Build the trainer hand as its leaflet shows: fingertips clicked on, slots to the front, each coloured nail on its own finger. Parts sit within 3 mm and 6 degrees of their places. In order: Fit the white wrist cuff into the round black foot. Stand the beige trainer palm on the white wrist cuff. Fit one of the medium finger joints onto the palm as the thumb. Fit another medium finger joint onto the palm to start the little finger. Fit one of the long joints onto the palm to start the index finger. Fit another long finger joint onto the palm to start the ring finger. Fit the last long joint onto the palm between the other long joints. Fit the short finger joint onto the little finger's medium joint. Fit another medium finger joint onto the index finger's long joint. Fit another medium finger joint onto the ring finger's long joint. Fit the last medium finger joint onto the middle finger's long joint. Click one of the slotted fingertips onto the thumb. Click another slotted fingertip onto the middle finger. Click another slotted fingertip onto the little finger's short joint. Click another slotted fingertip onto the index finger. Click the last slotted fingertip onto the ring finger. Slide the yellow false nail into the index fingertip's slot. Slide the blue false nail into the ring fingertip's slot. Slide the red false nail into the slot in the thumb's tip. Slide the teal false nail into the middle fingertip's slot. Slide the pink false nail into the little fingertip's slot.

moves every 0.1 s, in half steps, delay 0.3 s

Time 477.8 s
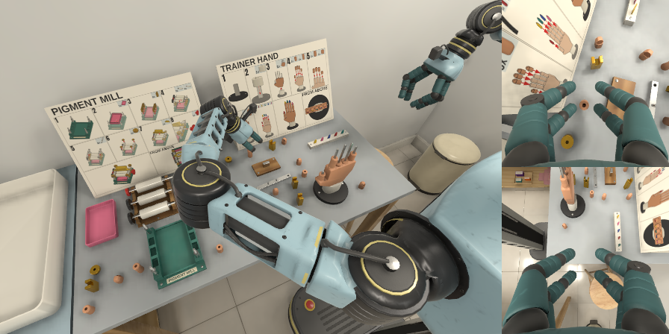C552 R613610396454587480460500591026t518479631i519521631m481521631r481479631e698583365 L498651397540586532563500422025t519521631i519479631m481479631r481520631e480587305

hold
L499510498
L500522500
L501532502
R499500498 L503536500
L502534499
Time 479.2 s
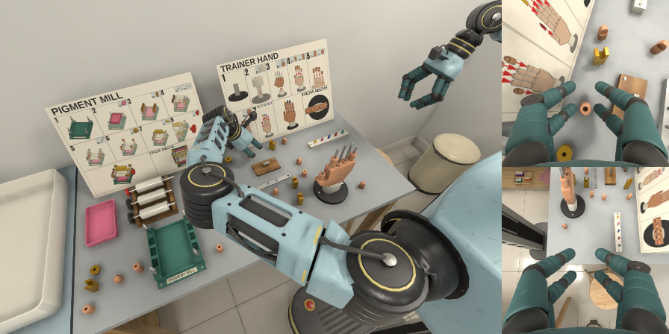C552 R612610396454587480460500591026t518479631i519521631m481521631r481479631e698583365 L498659398540586532563500422025t519521631i519479631m481479631r481520631e481591306

Lt500495500i500505500m500505500r500495500
Lt500495500i500505500m500499500r500501500
Lt500495500i500505500m500499500r500501500
Lt500495500i500505500
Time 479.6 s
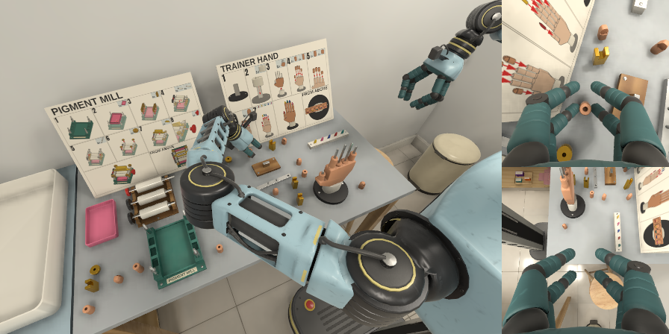C552 R612610396454587480460500591026t518479631i519521631m481521631r481479631e698583365 L498659398540586532563500422014t519515631i519485631m481484631r481516631e481591306

Lt500495500i500505500
Lt500496500i500505500
Lt500498499i500503499m500505499r500495499
Lt500493496i500510495m500513495r500487495
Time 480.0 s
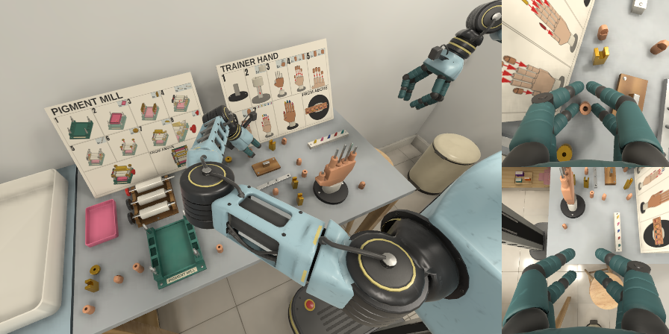C552 R612610396454587480460500591026t518479631i519521631m481521631r481479631e698583365 L498659398540586532563500422000t519508631i519491631m481483632r481516632e481591306

Lt500496498i500505497m500508498r500492498
Lt500497499
hold
Li500505498
